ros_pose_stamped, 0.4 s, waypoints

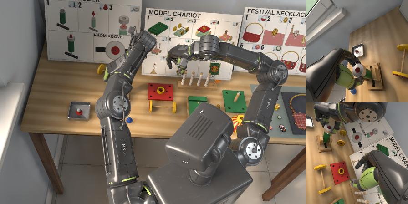R 448 -185 200, 0 1 -100, 97 26 0, 17, tips 15 25 124, 15 69 125, 6 44 74, -9 40 66, -21 39 59. L 545 19 134, -1 -1 -100, -15 -99 1, 31, tips 14 -24 124, 23 -71 125, 7 -69 124, -10 -43 55, -22 -42 51. Base. Camera -202 369 1132, 48 -35 -81, -49 -87 9
right_pose: {position: {x: 0.4482, y: -0.1853, z: 0.2002}, orientation: {x: -0.610, y: -0.793, z: -0.002, w: 0.003}}
right_gripper: {position: 0.0168}
right_thumb: {thumb_x: 0.0150, thumb_y: 0.0246, thumb_z: 0.1243}
right_index: {index_x: 0.0155, index_y: 0.0692, index_z: 0.1251}
right_middle: {middle_x: 0.0064, middle_y: 0.0436, middle_z: 0.0740}
right_ring: {ring_x: -0.0095, ring_y: 0.0403, ring_z: 0.0662}
right_little: {little_x: -0.0212, little_y: 0.0393, little_z: 0.0593}
left_pose: {position: {x: 0.5449, y: 0.0191, z: 0.1335}, orientation: {x: 0.997, y: -0.077, z: -0.005, w: 0.006}}
left_gripper: {position: 0.0311}
left_thumb: {thumb_x: 0.0141, thumb_y: -0.0241, thumb_z: 0.1240}
left_index: {index_x: 0.0235, index_y: -0.0708, index_z: 0.1253}
left_middle: {middle_x: 0.0067, middle_y: -0.0695, middle_z: 0.1243}
left_ring: {ring_x: -0.0098, ring_y: -0.0434, ring_z: 0.0555}
left_little: {little_x: -0.0217, little_y: -0.0416, little_z: 0.0510}
base: {forward: 0.0000, left: 0.0000, turn_left: 0.000}

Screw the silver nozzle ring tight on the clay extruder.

right_pose: {position: {x: 0.4481, y: -0.1854, z: 0.2004}, orientation: {x: -0.610, y: -0.793, z: -0.002, w: 0.003}}
right_gripper: {position: 0.0166}
right_thumb: {thumb_x: 0.0150, thumb_y: 0.0242, thumb_z: 0.1243}
right_index: {index_x: 0.0154, index_y: 0.0689, index_z: 0.1251}
right_middle: {middle_x: 0.0063, middle_y: 0.0432, middle_z: 0.0735}
right_ring: {ring_x: -0.0095, ring_y: 0.0405, ring_z: 0.0658}
right_little: {little_x: -0.0211, little_y: 0.0394, little_z: 0.0593}
left_pose: {position: {x: 0.5456, y: 0.0182, z: 0.1288}, orientation: {x: 0.997, y: -0.078, z: -0.005, w: 0.004}}
left_gripper: {position: 0.0163}
left_thumb: {thumb_x: 0.0161, thumb_y: -0.0435, thumb_z: 0.1185}
left_index: {index_x: 0.0224, index_y: -0.0589, index_z: 0.1223}
left_middle: {middle_x: 0.0067, middle_y: -0.0609, middle_z: 0.1213}
left_ring: {ring_x: -0.0099, ring_y: -0.0436, ring_z: 0.0551}
left_little: {little_x: -0.0213, little_y: -0.0416, little_z: 0.0510}
base: {forward: -0.0002, left: -0.0001, turn_left: 0.000}
